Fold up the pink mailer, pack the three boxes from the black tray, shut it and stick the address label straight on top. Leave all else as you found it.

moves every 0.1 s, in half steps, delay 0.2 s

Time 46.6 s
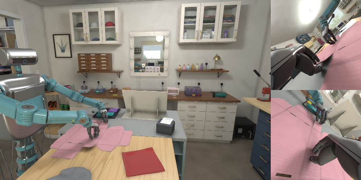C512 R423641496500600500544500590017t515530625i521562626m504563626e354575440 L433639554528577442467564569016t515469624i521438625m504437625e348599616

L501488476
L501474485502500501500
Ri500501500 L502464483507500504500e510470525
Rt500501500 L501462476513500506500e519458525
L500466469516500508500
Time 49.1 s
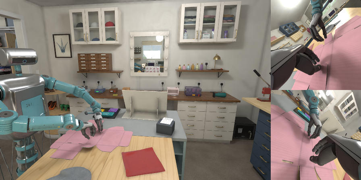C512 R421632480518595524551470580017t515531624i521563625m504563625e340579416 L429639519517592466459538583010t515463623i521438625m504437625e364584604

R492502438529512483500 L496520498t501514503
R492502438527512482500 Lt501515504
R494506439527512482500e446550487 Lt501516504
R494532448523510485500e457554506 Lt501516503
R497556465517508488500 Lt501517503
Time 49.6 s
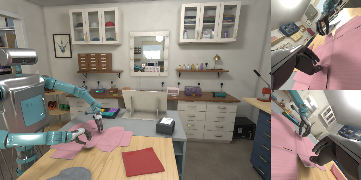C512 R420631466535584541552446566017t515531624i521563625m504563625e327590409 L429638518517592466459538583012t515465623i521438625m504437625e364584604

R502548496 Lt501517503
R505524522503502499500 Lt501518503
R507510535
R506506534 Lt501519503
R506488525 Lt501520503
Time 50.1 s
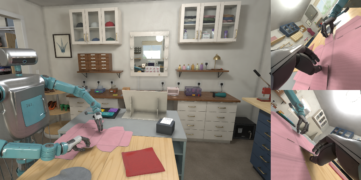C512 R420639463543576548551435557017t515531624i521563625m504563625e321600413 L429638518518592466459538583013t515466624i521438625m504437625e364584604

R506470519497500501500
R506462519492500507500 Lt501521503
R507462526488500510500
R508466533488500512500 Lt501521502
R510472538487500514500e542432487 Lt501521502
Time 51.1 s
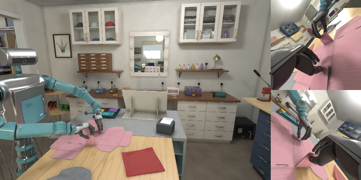C512 R422628480531589534559454566019t515529625i521563625m504563625e335580410 L429638518518592466459539583015t515468624i521438625m504437625e364584603

R510516547492500507500t501502500
R508524542496500505500t501502500
R508530538
R505538531 Lt501523502
R504540524t501501499 Lt501524502
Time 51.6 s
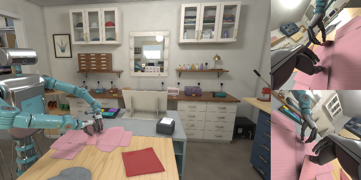C512 R424632493525593528562462569017t515531625i521563625m504563625e346571420 L429638518518592466459539583015t515468624i521438625m504437625e364583603

R505526513
R503508504 L494522508
R500484491t500499500 L496494518
R499466479 L497462530t501524502
R498458468e490468471 L503450539
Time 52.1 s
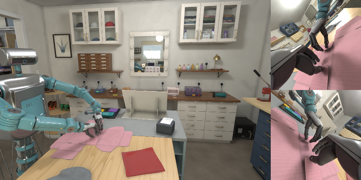C512 R425637496525593528562462569015t516533624i521563625m504563625e347575424 L429638518517592466459538583018t515471625i521438625m504437625e364583603

R492462458t500498501 L507454546t500496500
R491472451504500495500 L507470550494502499500t499482499
R491476446511500492500 L507476555487502496500t499480498
R490464444511500492500 L506464556487500494500t499486498e473506545
R492448447509500491500 L505448554489500495500t500493499e479488543
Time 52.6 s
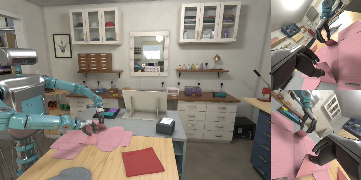C512 R423627485527591530561460568018t516530625i521563625m504563625e343570415 L430627529517591464460540582027t515480626i521438625m504436625e362579613

R495460469 L504460533493500496500
R497488487
hold
R502502501 L503500499
hold
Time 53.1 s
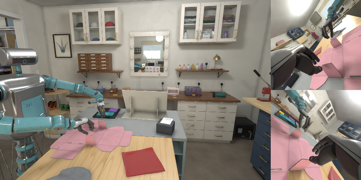C512 R422619477532588534559453566018t516530625i521563625m504563625e335573407 L431619538521588458461547579017t515469625i521438625m504437625e357579621

hold
R494480513494492504500t500505500i500496500m500496500 L461500512513500506500t500504500i500496500m500497500
R485464526487486509500t500506500i500495500m500495500 L423498525525498512500t500506500i500493500m500494500
R476470535481482511500t499506500i500494500m500495500 L405496534529498514500t500506500
R474490539479480512500t499506500i500494500m500494500 L404498528527498513500
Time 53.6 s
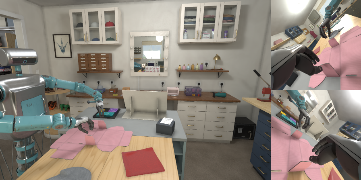C512 R421616479529590533558456569014t516533625i521561626m504561626e335571407 L426619540518591463460541582020t515471625i521435625m504435625e357576623

R476500540478478514500t500505500i500494500m500494500e534462530 L404508509521498512500
R476502540478478514500t500506500i500494500m500494500 L407516490513496509500
R474502543478478514500t500505499i500496499m500498499 L412526470502494501500
R474504543478478514500t501515494i499489495m500495497 L418532453493494496500
R476508544478478514500t503527487i498482491m500491495 L421536443487496494500
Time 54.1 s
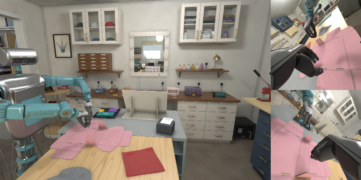C512 R413615490512598517545480587000t515541625i521552626m504552625e345559415 L398622542511597481454522586030t515476625i521431625m504431625e350564635

R477518547478480514500t503519492i499486494m500494497 L424536442486494493500
R483544548482486509500t502509496i499493497m500498499 L424534442484492492500
R491568549488490505500t501500500i498499500m500501501 L426532441485490490500
R499586544i499499500e522540551 L431526441482486487500
R504582538e516542546 L435518441479482483500
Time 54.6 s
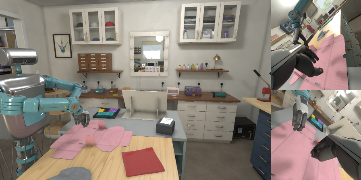C512 R408622500501600501533499595000t514544623i522551625m504550624e352557426 L379630528518594471451534580030t515476625i521431625m504431625e346580633

R502552523i500497499e508528529 L442514445478480480500
R500518509m501499500 L448510448477478480500e427596453
L449510450478478480500
R501500498500500500500 L452508452479480483500
L470504470487488489500
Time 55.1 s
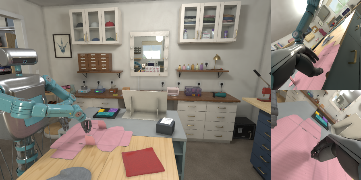C512 R408635507500600500531500595000t514543624i522552626m504551625e355565435 L363634511540581457445558560030t515476625i521431625m504431625e327613620

hold
hold
hold
R500524500 L499530502
R500546500 L502554501
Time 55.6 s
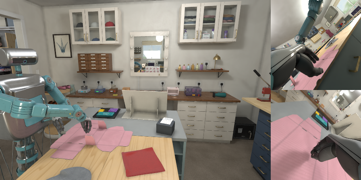C512 R408635507500600500531500595000t515542624i522552626m505551625e355565435 L359635507546577455445564553030t515476625i521431625m504431625e320618615

R499548502 L513548500
R499534502 L527524495
R498526499t501509497i499495498m500498499 L531510495
Rt502521491i498486494m500494497 L530502497500500500500
Rt504533482i497479488m500490494 L521486499e522494500
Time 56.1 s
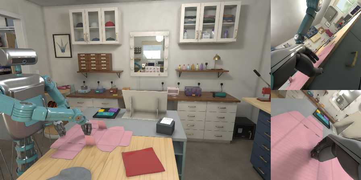C512 R408641507501600501531499595000t515542624i522551626m505550625e355570437 L362643506546577455445564554030t515476625i521431625m504431625e318619614

R498526499t504533482i497479489 L511470501t500498500i500501500e521492502
Rt505532483i496480489 L513468500502496501500t499496500i500502500m500502500e520494496
Rm503493496 L521470499503490504500t499496499i500503500m500503500e521498488
Rt507527486i498483491 L524466496505488507500t499492498i500502499m500501499
L527462500509490509500t500483496i500507498m500503499
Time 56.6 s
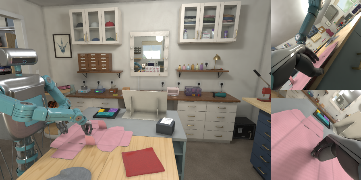C512 R408642507501600501531499595000t512548622i521546624m502548623e355570437 L366638506546577457443563553032t516479625i521432625m504432625e322618614

Rt506527485 L533464514510490512500t500473493i500512496m500505498
L539468530512490512500t501472491i499513496m500506498
L548470539512490512500t500474490i499512496m500506498
L555474538511490514500t499484493i500506498
Ri497482490 L561484530511490514500t498484492i500511495m500503498
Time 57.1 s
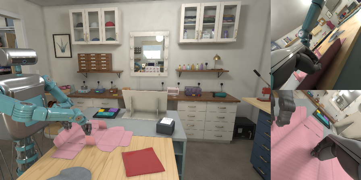C512 R409642507501600501531499595000t514549622i521546624m506550624e355570437 L373630510542585467433553552003t520459621i520444622m504438623e330616611

L564492520511492514500t498486493m500502499e547468499
L563500509510496512500t498483492i499517493m500506499
L563508500506498510500
L555520496t497484493
L550528498502498501500t497486494i500514494m500500501
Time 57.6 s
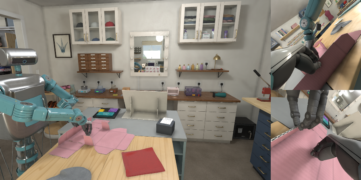C512 R409642507502600501531498595000t514549622i522547624m506550624e355570437 L387629515532592478424539552000t521456620i521442624m504445621e341608611

L535524502t495490497i500513495m500497502
L515512505t494495499i500512496m500496502
L483496507t495502502i500508498m500498502
L462482510501500498500t496508504i500505499m500498501
L446484511496500494500t496509504i500504499m500498501
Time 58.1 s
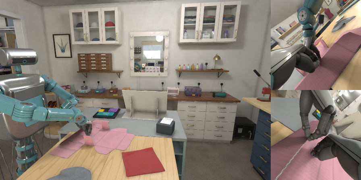C512 R409642507501600501531498595000t514549622i522547624m506550624e355570437 L394631514531593478423538552000t520451618i521440625m504444623e345607609

L437494511493500488500e461518525
L437510511491500487500t499505502i500501500m500498501
L441514511491500487500t500504501i500500501
L434500521491500487500
L431486531492500489500t500503500
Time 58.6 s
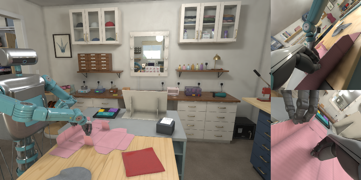C512 R409642507501600501531498595000t514549622i522546624m506550624e355571437 L379628517539588473427548549004t515461623i521441625m504441625e337610614

L455486523495500493500t500505501i500499500m500499501
L485496508
Lm500499500
hold
hold
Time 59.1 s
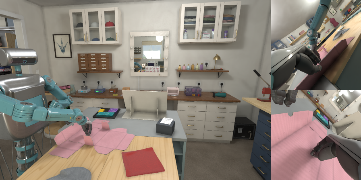C512 R409642507501600501531498595000t514549622i522547624m506550624e355570437 L368626522546584469431555547012t515467624i521440625m504440625e325613621

hold
L503502499
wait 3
R496514503498510504500t505522488i497486493m499493496
R502506510498518504500t502501498i499502499m499506500
R505496516499522502500t501477502i500525503m499522502
R506488519500522500500t502470503i500526502m499526502e511466514 L503502508502502501500
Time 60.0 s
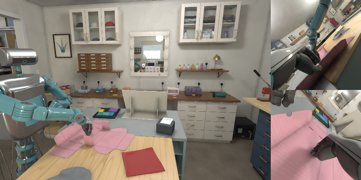C512 R409642508500600500538499593000t513549622i522547624m505551624e355569437 L368626522545584469431555547012t515467624i521440625m504440625e325613621

R505488513500514500500t503471503i500520501m500518501 L508512542507512508500
Rt501484500i499512499m500509499 L514520580513520515500e511404599
Rt500493500 L517524602514524516500e504376609
Rm500502500 L520526604514524516500
L524528601514520518500
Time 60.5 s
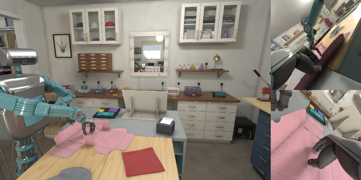C512 R410640511500600500547500588042t515518624i521574625m504576625e357564439 L370629533537588471432547557012t515467624i521440626m504440625e326603631

R500502500 L530530597513518515500
R500516500 L545534589507512508500
R500528500 L559534576505506504500
R500522500 L566510548505504504500
Rt499502500 L568484520505506507500
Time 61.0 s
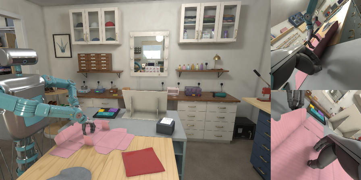C512 R410641511500600501547499588047t516515625i521577625m504577625e356565439 L378637559522594475438533571012t515467624i521440625m504440625e323576649

L556476499509512509500
Rt499503500 L538480490510516507500
L529484487510518507500
Rt499504500 L529486487510518507500m500499501e543476481
Ri500501501 L527486482508520506500e542482478
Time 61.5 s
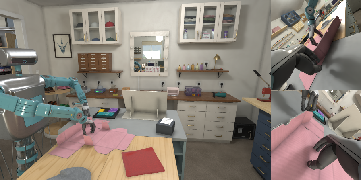C512 R410641511500600500547500588048t516514624i521577625m504577625e357566440 L392634562514597481445524580012t515467624i521440625m504440625e334567646

Rt499505500 L522486477508520506500e541486476
Rm499501501 L519488476509520504500
Rm500501500 L519488474507520504500m500498500
Rt498506500 L516492472505522503500
Ri501502500 L513494469504524502500
